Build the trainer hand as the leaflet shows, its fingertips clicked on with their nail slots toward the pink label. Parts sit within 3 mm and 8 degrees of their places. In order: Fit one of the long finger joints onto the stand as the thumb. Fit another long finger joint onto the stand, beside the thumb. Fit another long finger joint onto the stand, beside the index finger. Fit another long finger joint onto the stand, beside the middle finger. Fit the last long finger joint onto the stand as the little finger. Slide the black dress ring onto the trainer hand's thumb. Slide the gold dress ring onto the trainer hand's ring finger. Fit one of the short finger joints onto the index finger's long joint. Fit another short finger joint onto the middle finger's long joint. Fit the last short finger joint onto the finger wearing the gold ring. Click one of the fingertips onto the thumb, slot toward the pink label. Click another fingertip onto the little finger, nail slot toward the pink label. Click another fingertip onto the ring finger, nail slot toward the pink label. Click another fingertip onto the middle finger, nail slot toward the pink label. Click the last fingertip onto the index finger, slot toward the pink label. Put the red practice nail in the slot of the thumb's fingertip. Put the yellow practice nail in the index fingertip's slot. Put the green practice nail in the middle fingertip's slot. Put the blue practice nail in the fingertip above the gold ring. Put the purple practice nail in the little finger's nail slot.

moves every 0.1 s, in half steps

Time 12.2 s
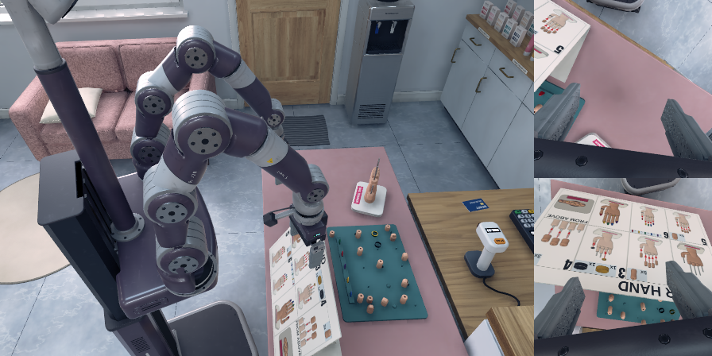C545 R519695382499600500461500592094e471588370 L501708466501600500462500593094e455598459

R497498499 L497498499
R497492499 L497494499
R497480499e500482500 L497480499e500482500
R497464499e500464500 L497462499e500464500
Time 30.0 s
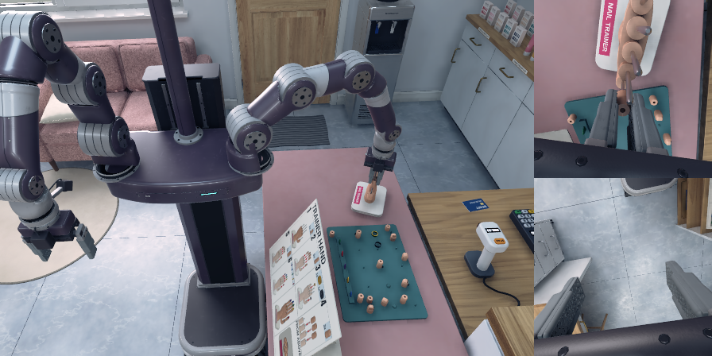C545 R383678368500600501600500505094e388571417 L591734479500600500594500466017e553619466

L498520501
L498542501
L500546500
L499536498
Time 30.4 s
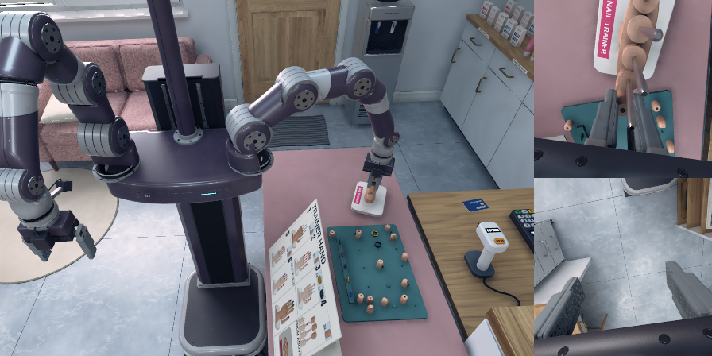C545 R383678368500600501600500505094e388571417 L591741479499600500594501466017e555626467

L497518499
L498504501499500498514
L497498499500500500511
hold
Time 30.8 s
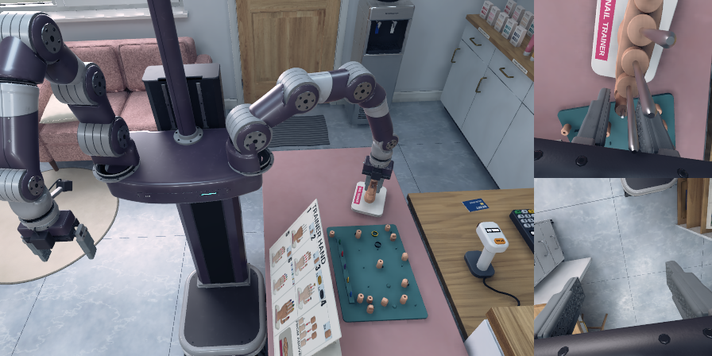C545 R383678368500600501600500505094e388571417 L591744479500600500594500466031e555628467

hold
hold
hold
L498476501
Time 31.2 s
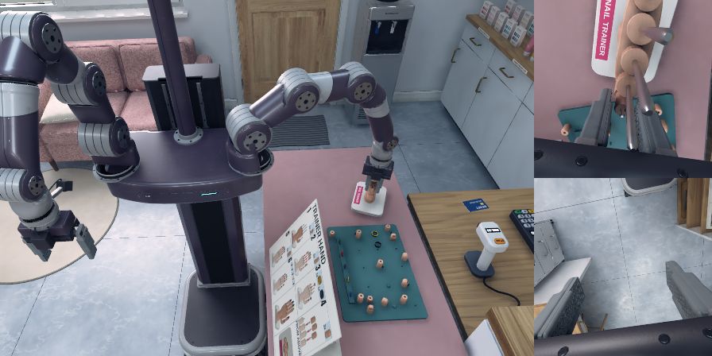C545 R383678368500600501600500505094e388571417 L591743479499600500594501466028e555628467

L497452499
L495442494
L492446484
L483468464
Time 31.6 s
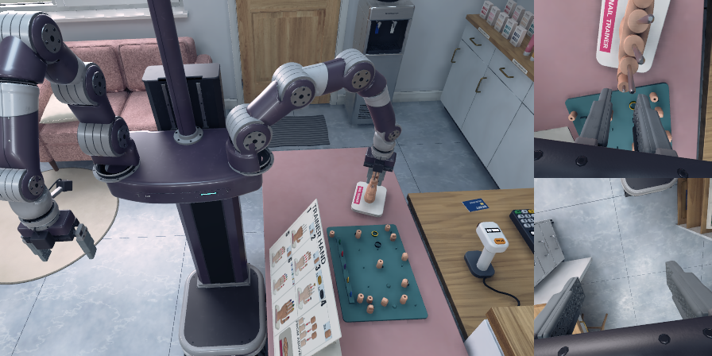C545 R383678368500600501600500505094e388571417 L590732476500600500594500466028e552618465

L472498442
L466530425
L464556417500500500503
L464576422
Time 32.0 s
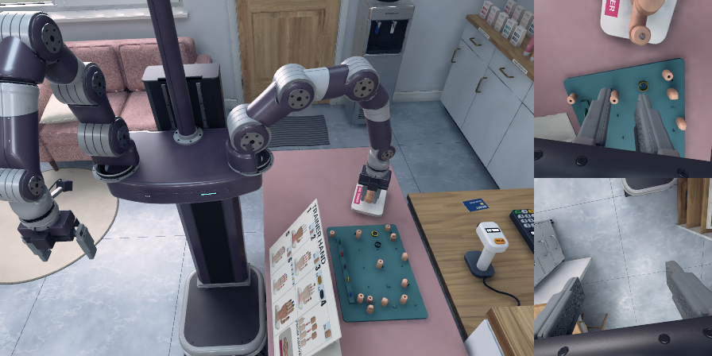C545 R383678368500600501600500505094e388571417 L584739462500600500594500466030e554619456

L467586432
L471584445
L477572458
L485558474
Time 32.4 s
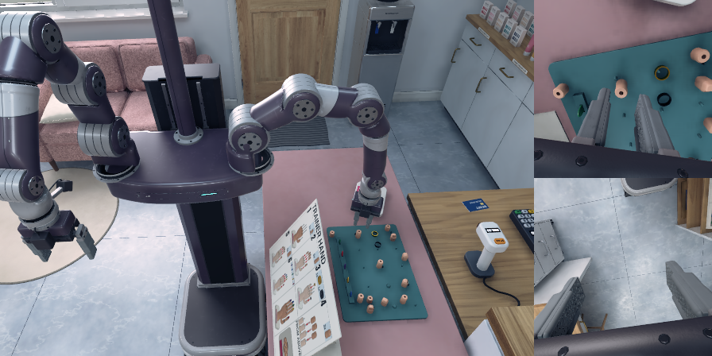C545 R383678368500600501600500505094e388571417 L577759449499600500594501466031e558633448

L492540488
L496518497
L497504499
L500498500
hold
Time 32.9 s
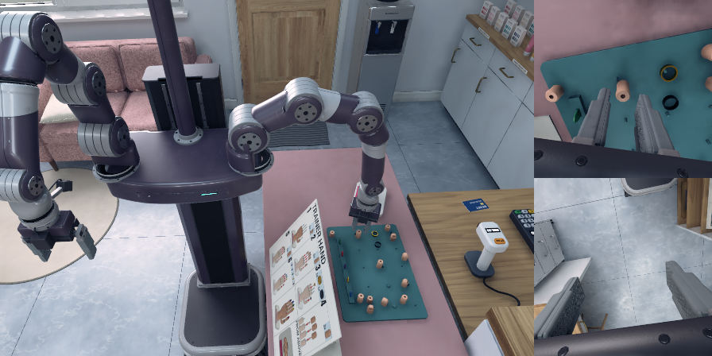C545 R383678368500600501600500505094e388571417 L577762448500600500594500466031e558638447

hold
hold
L499512503
L499524503
L496528502
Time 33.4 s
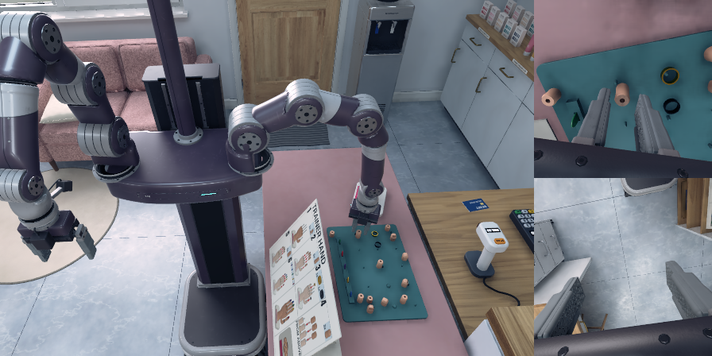C545 R383678368500600501600500505094e388571417 L577765448500600500594500466031e559641447

L498524501
L498514501
hold
hold
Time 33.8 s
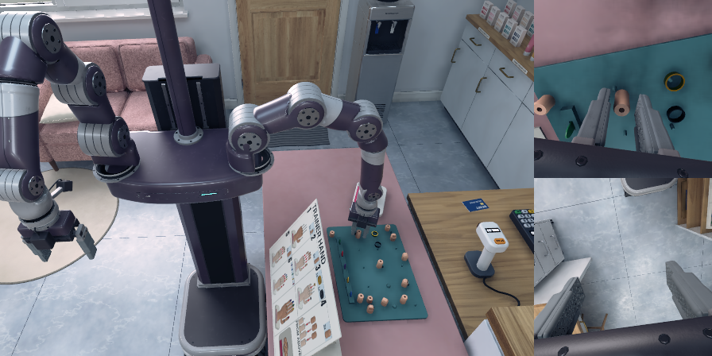C545 R383678368500600501600500505094e388571417 L577769448500600500594500466031e559644447

L497498499500500500470
L497498499
hold
hold
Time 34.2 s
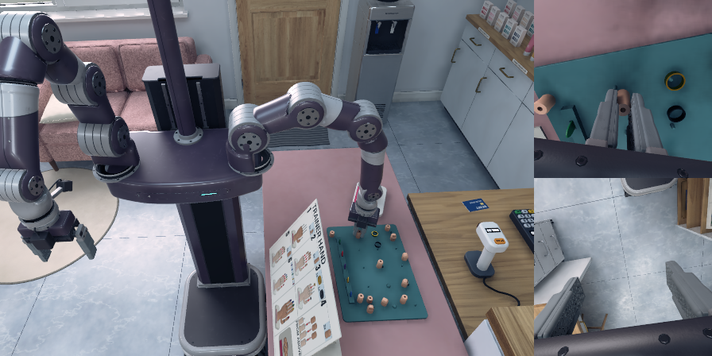C545 R383678368500600501600500505094e388571417 L577769448500600500594500466016e559644447

hold
hold
L498476501
L498452501
L498428501
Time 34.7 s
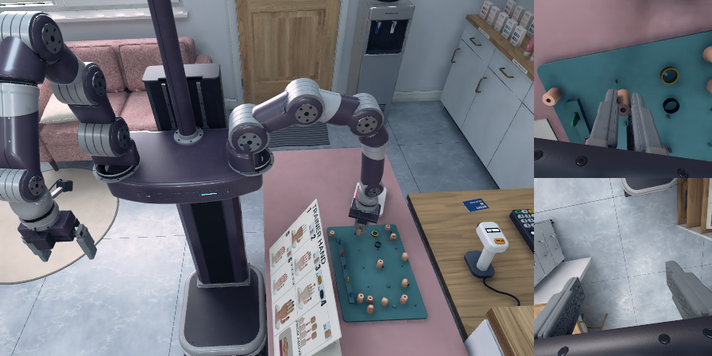C545 R383678368500600501600500505094e388571417 L577762448500600500594500466016e558639447

L498408501
Re500502500 L498394501e487402500
L498388501
L499386503
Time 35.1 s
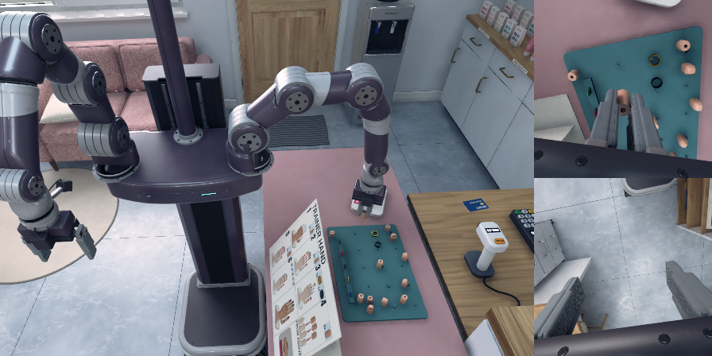C545 R383678368500600501600500505094e388571417 L577739448501600500594499466016e554618447

L501388506
L508394521
L515410540
L526430563
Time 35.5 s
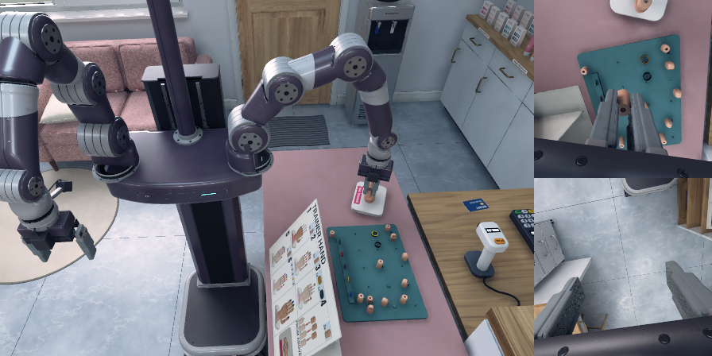C545 R383678368500600501600500505094e388571417 L580717455500600500594500466016e546601450

L536450583
L539472594
L541490598
L537498591
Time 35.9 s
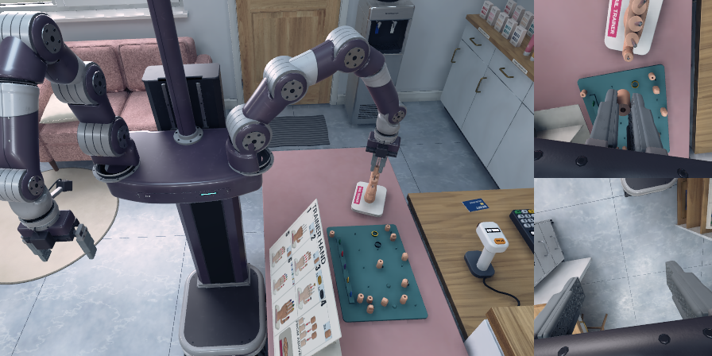C545 R383678368500600501600500505094e388571417 L588712475499600499594501466016e545601461

L529500575
L522500554
L512498534
L506498517
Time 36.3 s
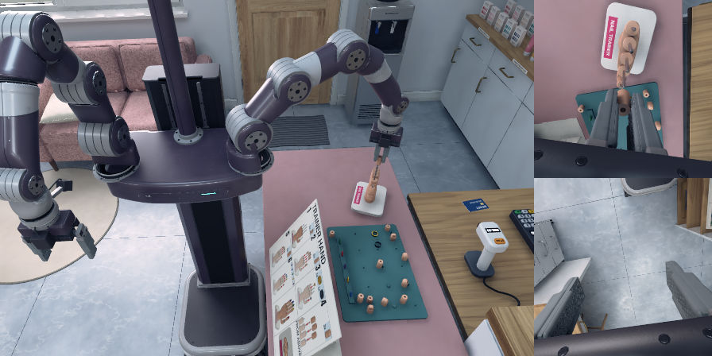C545 R383678368500600501600500505094e388571417 L593713486499600500594501466016e547606467

hold
hold
hold
L498508501
L497518504499500498500
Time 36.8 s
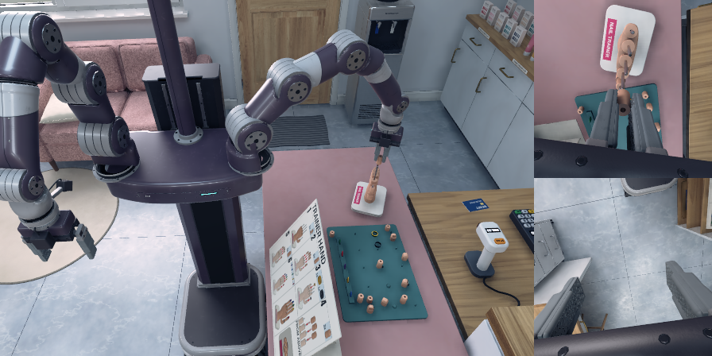C545 R383678368500600501600500505094e388571417 L593714486499600500594501466016e547607468

L498518501
L499510498
L498508496
L497508499
